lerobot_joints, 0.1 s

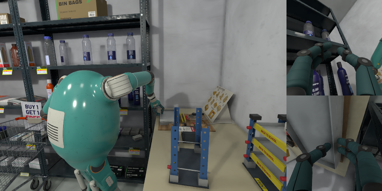R joints 107 13 -131 51 -74 45 117, 660 -74 66, 42 -18 -89, -47 79 -39, 13, tips 0 -16 145, 12 14 146, -12 14 146. L joints -15 46 -19 127 35 61 54, 292 253 322, 50 -26 83, -5 -96 -27, 12, tips 0 15 146, 12 -14 147, -12 -14 147. Torso joints 480. Base. Camera -521 -823 539, 76 61 -21, 62 -79 -3
{"right_j1.pos": 106.7, "right_j2.pos": 13.5, "right_j3.pos": -131.4, "right_j4.pos": 50.5, "right_j5.pos": -74.3, "right_j6.pos": 45.5, "right_j7.pos": 117.0, "right_grip.pos": 10, "right_thumb_x.pos": 0.0, "right_thumb_y.pos": -15.8, "right_thumb_z.pos": 145.5, "right_index_x.pos": 11.5, "right_index_y.pos": 14.3, "right_index_z.pos": 146.4, "right_middle_x.pos": -11.5, "right_middle_y.pos": 14.0, "right_middle_z.pos": 146.2, "left_j1.pos": -14.7, "left_j2.pos": 45.6, "left_j3.pos": -19.3, "left_j4.pos": 127.1, "left_j5.pos": 34.7, "left_j6.pos": 61.1, "left_j7.pos": 54.0, "left_grip.pos": 10, "left_thumb_x.pos": 0.0, "left_thumb_y.pos": 15.3, "left_thumb_z.pos": 145.8, "left_index_x.pos": 11.5, "left_index_y.pos": -13.9, "left_index_z.pos": 146.7, "left_middle_x.pos": -11.5, "left_middle_y.pos": -14.1, "left_middle_z.pos": 146.6, "t1.pos": 480.2, "forward.pos": 0.0, "left.pos": 0.0, "turn_left.pos": 0.0}

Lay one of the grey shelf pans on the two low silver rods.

{"right_j1.pos": 106.7, "right_j2.pos": 13.5, "right_j3.pos": -131.4, "right_j4.pos": 50.6, "right_j5.pos": -74.2, "right_j6.pos": 45.4, "right_j7.pos": 116.9, "right_grip.pos": 6, "right_thumb_x.pos": 0.0, "right_thumb_y.pos": -10.8, "right_thumb_z.pos": 145.5, "right_index_x.pos": 11.5, "right_index_y.pos": 10.3, "right_index_z.pos": 146.3, "right_middle_x.pos": -11.5, "right_middle_y.pos": 10.0, "right_middle_z.pos": 146.2, "left_j1.pos": -14.7, "left_j2.pos": 45.6, "left_j3.pos": -19.4, "left_j4.pos": 127.1, "left_j5.pos": 34.7, "left_j6.pos": 61.1, "left_j7.pos": 54.0, "left_grip.pos": 10, "left_thumb_x.pos": 0.0, "left_thumb_y.pos": 15.3, "left_thumb_z.pos": 145.9, "left_index_x.pos": 11.5, "left_index_y.pos": -13.7, "left_index_z.pos": 146.3, "left_middle_x.pos": -11.5, "left_middle_y.pos": -14.2, "left_middle_z.pos": 146.6, "t1.pos": 480.2, "forward.pos": 0.0, "left.pos": 0.0, "turn_left.pos": 0.0}
